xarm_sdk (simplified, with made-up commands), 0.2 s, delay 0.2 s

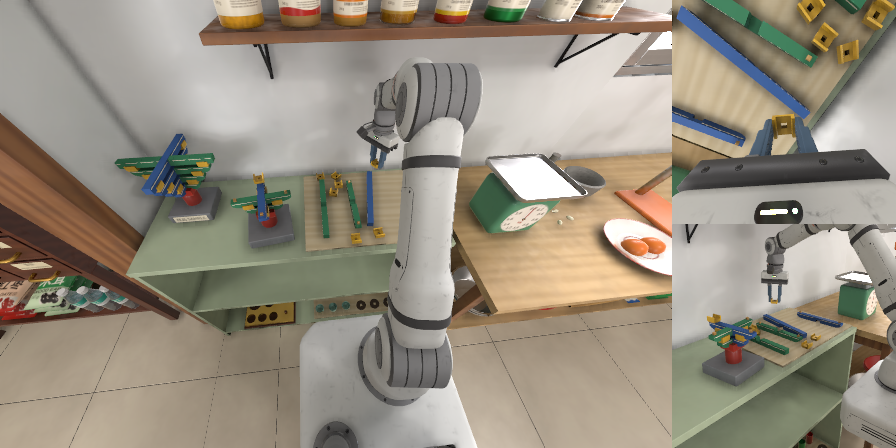R 662 -80 113, 1 0 -100, 83 56 1, 29. Base. Camera -1 142 610, 62 -7 -78, -11 -99 0
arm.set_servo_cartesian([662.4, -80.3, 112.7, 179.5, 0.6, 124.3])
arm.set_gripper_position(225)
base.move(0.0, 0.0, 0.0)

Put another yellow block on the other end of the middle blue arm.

arm.set_servo_cartesian([613.6, -1.5, 150.2, 179.8, 0.5, 139.9])
arm.set_gripper_position(0)
